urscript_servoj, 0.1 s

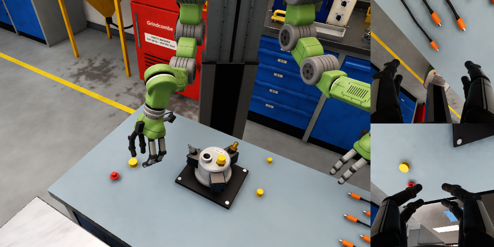R joints 11 -2 50 75 118 135 69, 555 -337 1034, 24 -23 -94, 71 71 0, 38, tips 18 -27 147, 18 27 146, -18 27 146, -18 -27 146. L joints 16 10 52 47 126 140 -140, 561 333 988, 0 0 -100, 34 -94 0, 126, tips 18 74 147, 18 -74 147, -18 -74 147, -18 74 147. Torso joints 800. Base. Camera 1096 -208 1684, -73 0 -69, -1 100 1
servoj([0.1941, -0.0302, 0.8812, 1.3009, 2.0679, 2.3589, 1.2004]) # right
rq_move(177) # right
set_thumb([0.018, -0.027, 0.147]) # right
set_index([0.018, 0.027, 0.146]) # right
set_middle([-0.018, 0.027, 0.146]) # right
set_ring([-0.018, -0.027, 0.146]) # right
servoj([0.2778, 0.1827, 0.9050, 0.8181, 2.2026, 2.4452, -2.4439]) # left
rq_move(0) # left
set_thumb([0.018, 0.074, 0.147]) # left
set_index([0.018, -0.074, 0.147]) # left
set_middle([-0.018, -0.074, 0.147]) # left
set_ring([-0.018, 0.074, 0.147]) # left
set_torso([0.800])
set_base([0.000, 0.000, 0.0000])

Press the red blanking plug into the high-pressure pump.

servoj([0.3308, -0.0094, 0.8217, 1.2804, 2.2267, 2.1990, 1.1573]) # right
set_thumb([0.018, -0.028, 0.147]) # right
set_index([0.018, 0.026, 0.146]) # right
servoj([0.2776, 0.1821, 0.9042, 0.8189, 2.2027, 2.4440, -2.4431]) # left
